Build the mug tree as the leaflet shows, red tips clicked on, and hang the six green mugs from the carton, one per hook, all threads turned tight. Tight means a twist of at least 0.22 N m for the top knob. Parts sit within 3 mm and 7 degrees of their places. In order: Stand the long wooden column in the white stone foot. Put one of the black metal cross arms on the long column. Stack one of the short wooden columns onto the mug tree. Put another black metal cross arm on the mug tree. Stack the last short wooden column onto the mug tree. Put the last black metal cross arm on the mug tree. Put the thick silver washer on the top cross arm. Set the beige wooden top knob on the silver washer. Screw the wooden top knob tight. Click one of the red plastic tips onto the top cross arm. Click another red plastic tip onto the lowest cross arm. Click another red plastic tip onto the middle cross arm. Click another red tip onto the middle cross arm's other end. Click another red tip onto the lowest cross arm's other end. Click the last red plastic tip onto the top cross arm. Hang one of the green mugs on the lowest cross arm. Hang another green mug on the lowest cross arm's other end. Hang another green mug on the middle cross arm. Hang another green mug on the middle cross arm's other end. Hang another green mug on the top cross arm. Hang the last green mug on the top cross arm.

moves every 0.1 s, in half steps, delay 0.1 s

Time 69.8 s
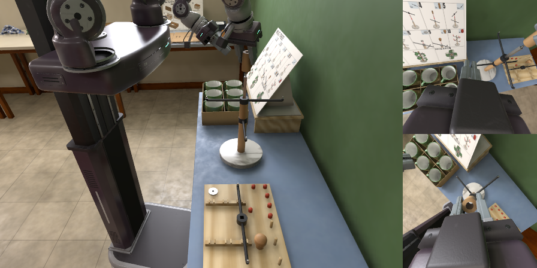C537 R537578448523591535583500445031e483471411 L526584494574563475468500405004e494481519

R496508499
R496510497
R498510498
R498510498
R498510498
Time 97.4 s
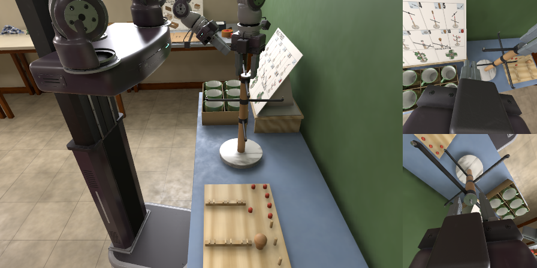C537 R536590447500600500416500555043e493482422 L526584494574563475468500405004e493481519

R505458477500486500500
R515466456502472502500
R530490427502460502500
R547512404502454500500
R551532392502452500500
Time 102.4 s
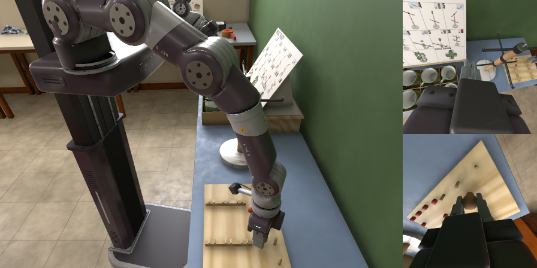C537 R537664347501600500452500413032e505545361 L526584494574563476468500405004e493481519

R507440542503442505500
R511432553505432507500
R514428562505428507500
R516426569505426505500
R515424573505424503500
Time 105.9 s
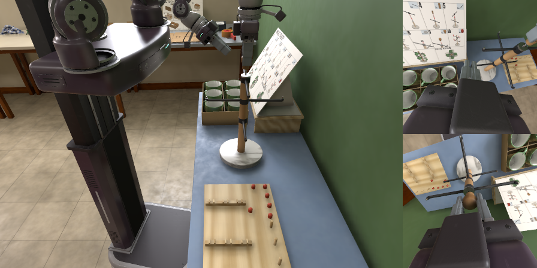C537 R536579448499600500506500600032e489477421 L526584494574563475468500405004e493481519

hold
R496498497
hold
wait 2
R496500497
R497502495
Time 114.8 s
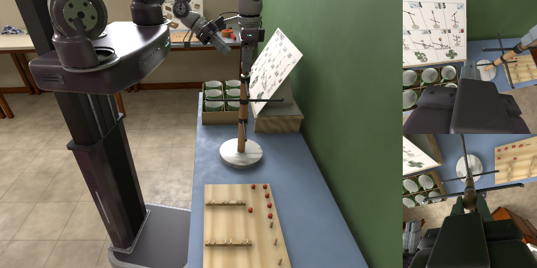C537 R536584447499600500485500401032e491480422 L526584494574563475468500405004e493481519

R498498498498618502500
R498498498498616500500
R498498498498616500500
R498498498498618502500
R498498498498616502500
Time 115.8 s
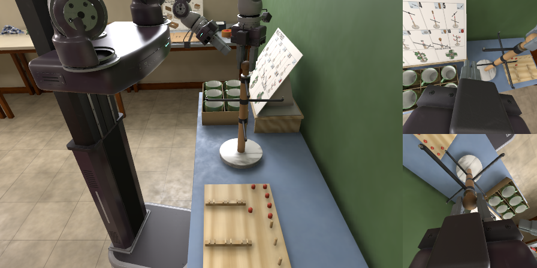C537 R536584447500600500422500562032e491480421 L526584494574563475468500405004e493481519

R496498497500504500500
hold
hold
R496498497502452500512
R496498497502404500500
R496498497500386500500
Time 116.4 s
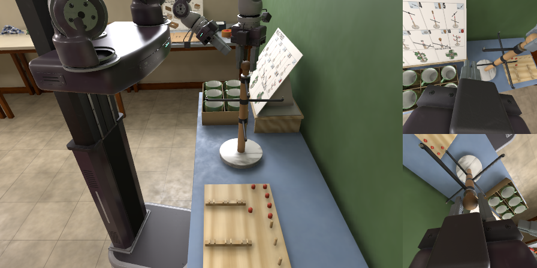C537 R536584447499600500412499547044e491480421 L526584494574563475468500405004e493481519

R498498498500384500500
R498498500502384500500
R498498500502384500500
R496498497500382500500
R496498497500382500500
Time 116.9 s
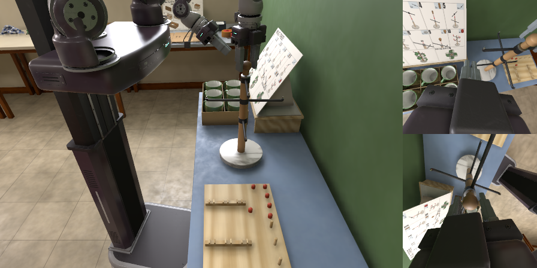C537 R536584447499600500416499445044e491480421 L526584494574563475468500405004e493481519

R496498499502384500500
R496498499502382500500
R498498498500382500500
R498498498500384500500
R496500497502384500500
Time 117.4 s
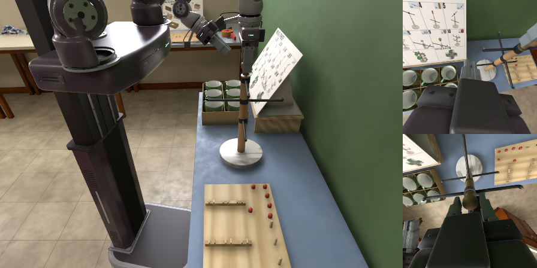C537 R536584447499600499509499400044e491480422 L526584494574563475468500405004e493481519

R496500497502384500500
R498498498500384500500
R498498500500384498500
R496498499500384498500
R496498497500384500500
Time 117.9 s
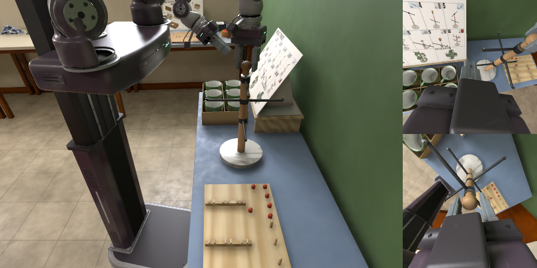C537 R536584447499600499587500450044e491480422 L526584494574563475468500405004e493481519

R498498498500384500500
R498498498502382500500
R496498499502384500500
R496498499502382500500
R498498500500384498500
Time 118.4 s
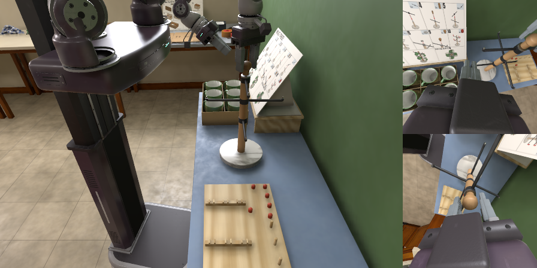C537 R536584447499600499579501561044e491480422 L526584494574563475468500405004e493481519

R498498498500382498500
R496498497502384500500
R496498497502400500482
R498498498500478498500
R498498498500564500500
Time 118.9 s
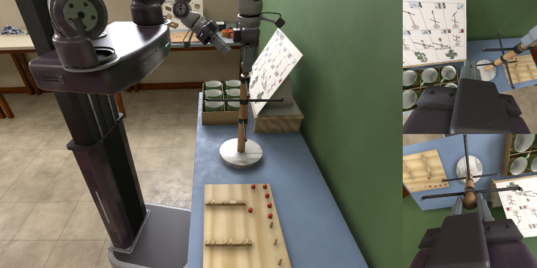C537 R536584447499600500495500600032e490480421 L526584494574563475468500405004e493481519

R498498498500610500500
R498498498498618500500
R498498498498616500490
R498498498498616500500
R498498498498618500500
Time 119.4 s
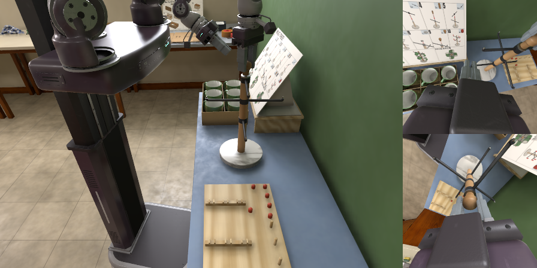C537 R536584447500600500580500560032e490480421 L526584494574563475468500405004e493481519

R498498498500618502500
R496498497500618502500
R496498497500616502500
R496498497500616502500
R496498497500616502500
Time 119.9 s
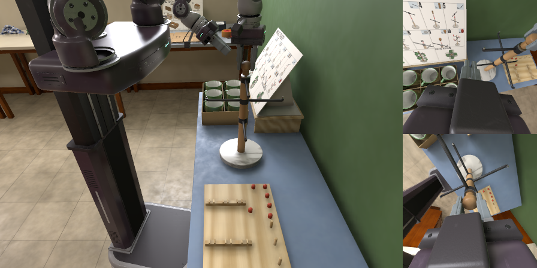C537 R536584447500600499591500458032e490480422 L526584494574563475468500405004e493481519

R498498498500616502500
R498498498500618500500
R498498498500618500500
R498498498500616500500
R498498498500616500500
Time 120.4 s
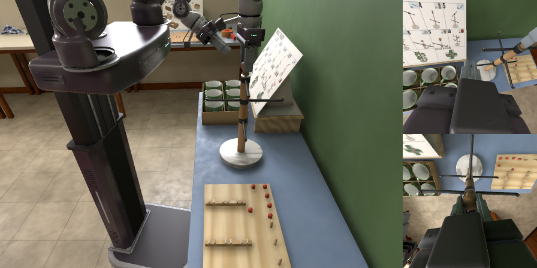C537 R536584447499600500506500400032e491480421 L526584494574563475468500405004e493481519

R498498498498616500500
R498498498498616500500
R498498498498616500500
R498498498498618502500
R498498498498618502500
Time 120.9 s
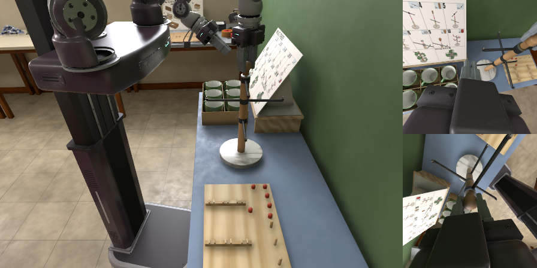C537 R536584447499600500415500447032e491480421 L526584494574563475468500405004e493481519

R498498498500616502500
R498498498500616500500
R498498498500618502500
R498498498500610502500
R496498497500568500500
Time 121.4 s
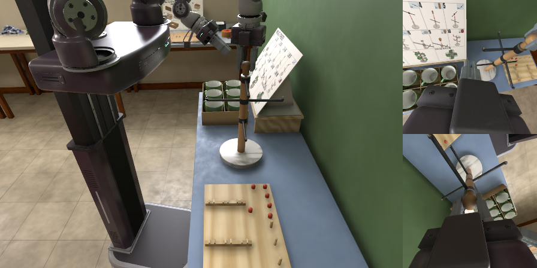C537 R536584447499600500413499549032e490480421 L526584494574563475468500405004e493481519

R498498498500526500500
hold
hold
R498498498500452500512
R498498498500404500500
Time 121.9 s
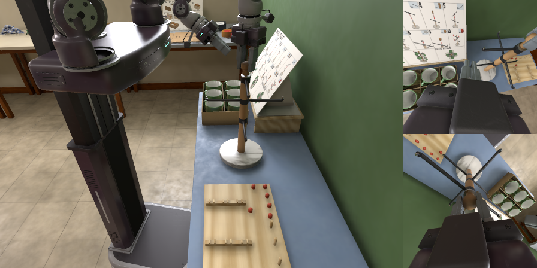C537 R536584447499600500422500563035e490480421 L526584494574563475468500405004e493481519

R496500499502386500500
R496500499502382500500
R496498497502382500500
R496498497500382500500
R496498497500382500500
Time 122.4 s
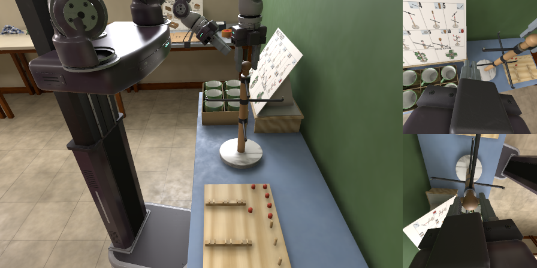C537 R536584447499600500407499464044e491480421 L526584494574563475468500405004e493481519

R496498499502384500500
R498498500502384500500
R498498498500384500500
R496498497500384500500
R496498497502382500500
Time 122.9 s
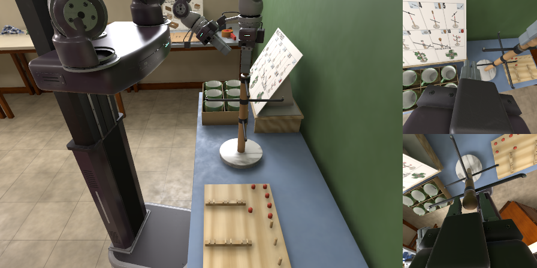C537 R536584447499600499487499401044e491480422 L526584494574563475468500405004e493481519

R498498500502384500500
R498498498500384498500
R496498497500384498500
R496498499500384500500
R498498500500384500500
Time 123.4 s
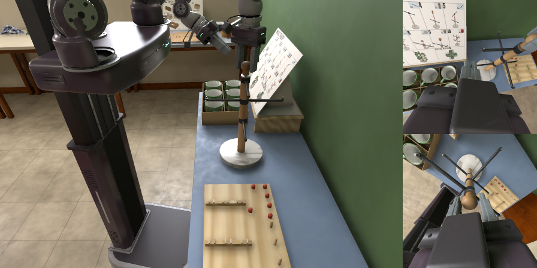C537 R536584447499600499581500441044e490480422 L526584494574563475468500405004e493481519

R498498498502382500500
R498498498502384500500
R498498498500382500500
R496498499500384498500
R496498499502384498500
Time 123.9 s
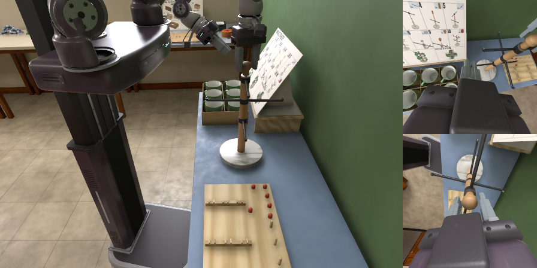C537 R536584447499600499590501543044e491480422 L526584494574563475468500405004e493481519

R496498499502382500500
R498498498500382500500
R498498498500382498500
R498498498502398498482
R498498500500480500500
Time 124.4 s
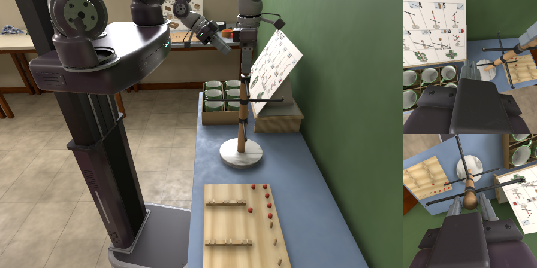C537 R536584447500600500506500600044e490480421 L526584494574563475468500405004e493481519

R498498500500566500500
R496498497500608500500
R496498497500618500500
R496498497498618500500
R496498497498618500490
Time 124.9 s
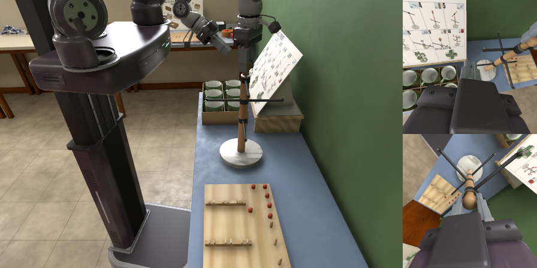C537 R536584447500600500566500575032e490480421 L526584494574563475468500405004e493481519

R496498497498616500500
R498498498500616502500
R498498498500616502500
R498498498500618500500
R498498498500618502500
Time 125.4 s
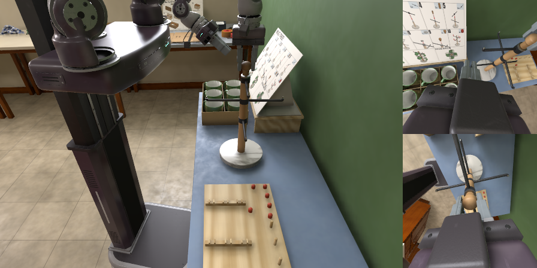C537 R536584447500600499599500489032e490480421 L526584494574563475468500405004e493481519

R498498498500618502500
R498498498500618500500
R498498498500616500500
R498498498500616500500
R498498498500618500500
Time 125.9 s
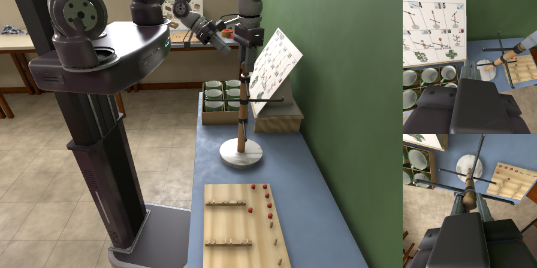C537 R536584447499600500527500404032e491480421 L526584494574563475468500405004e493481519

R498498498498618502500
R498498498498616502500
R498498498498616500500
R498498498498616500500
R498498498498618500500
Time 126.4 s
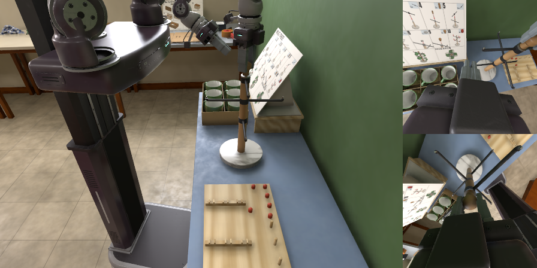C537 R536584447499600500429499430032e491480421 L526584494574563475468500405004e493481519

R498498498498618502500
R498498498498616502500
R498498498500616502500
R498498498500616502500
R496498497500610502500
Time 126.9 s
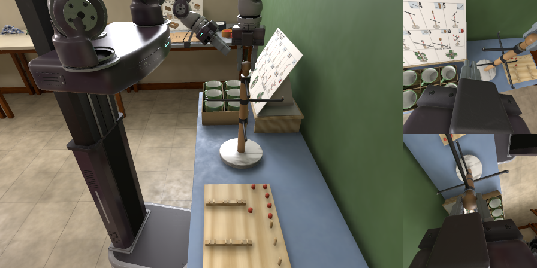C537 R536585447500600500405500530032e490480421 L526584494574563475468500405004e493481519

R496498497500568502500
hold
R496498497500504500500
hold
hold
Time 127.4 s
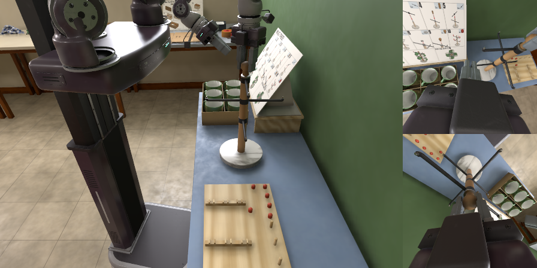C537 R536585447500600500425500566032e490480421 L526584494574563475468500405004e493481519

R496498497500454500512
R496498497500410500500
R498498498502392500500
R498498500502388500500
R498498500502388500500
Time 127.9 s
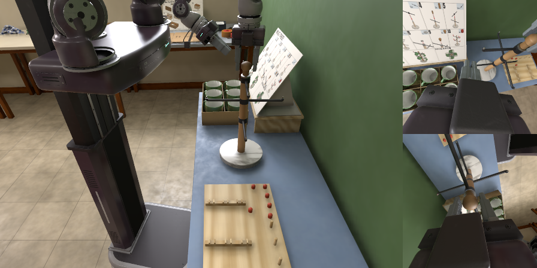C537 R536585447499600500402499521044e490480421 L526584494574563475468500405004e493481519

R496498499500390500500
R496498497500390500500
R496498497500390500500
R496498497502390500500
R496500497502390500500
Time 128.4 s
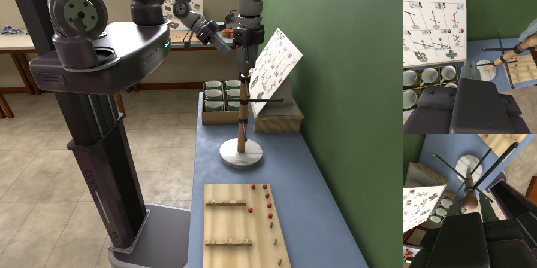C537 R536584447499600499439499421044e491480421 L526584494574563475468500405004e493481519

R498500498500390500500
R498498498500390500500
R498498500502390500500
R496498499502392500500
R496498497500390498500
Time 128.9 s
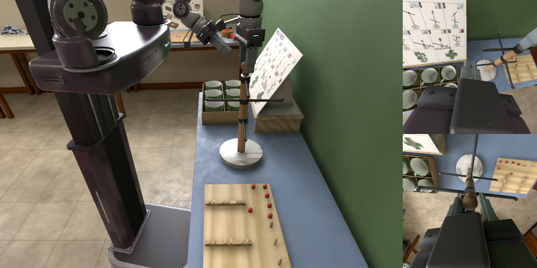C537 R536585447498600500535500406044e491481421 L526584494574563475468500405004e493481519

R496498497500388498500
R496498497500390500500
R498498500500390500500
R498498500500390500500
R498498498502390500500
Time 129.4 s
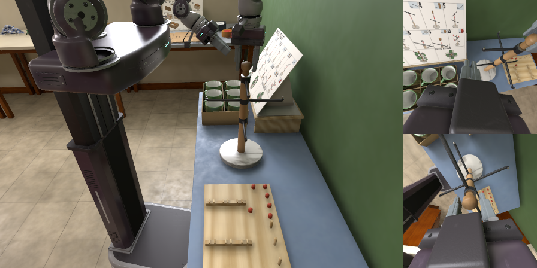C537 R536585447499600499598501480044e490480422 L526584494574563475468500405004e493481519

R496498497502390500500
R496498497500390498500
R498498500500390498500
R498498500500388500500
R498498500502390500500
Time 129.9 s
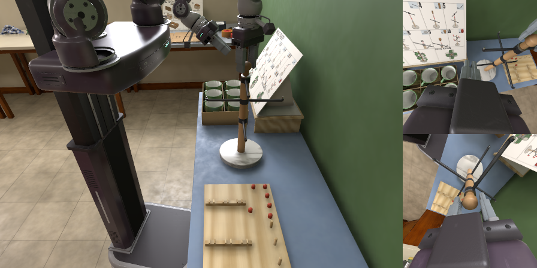C537 R536584447500600499569501573044e490480422 L526584494574563475468500405004e493481519

R496498497502404500477
R496498497500480500500
R498500498500562500500
R498500498498604500500
R498500498498612500500
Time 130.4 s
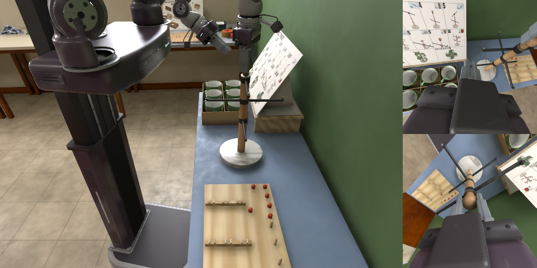C537 R536584447499600500546500589032e490480421 L526584494574563475468500405004e493481519

R498500498498610500500
R498500498498610500500
R498500498498612500500
R498500498500612500500
R498500498500610500500
